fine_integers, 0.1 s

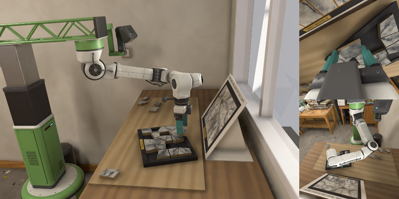R 787 -145 81, 0 0 -100, -25 -97 0, 74. Base. Camera 809 -1149 605, -16 92 -35, 99 14 -7
78741,-14473,8106,-31139,3956,25,7371,0,0,0

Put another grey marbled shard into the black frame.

78681,-19467,7694,-31345,1778,26,6409,16,-9,1
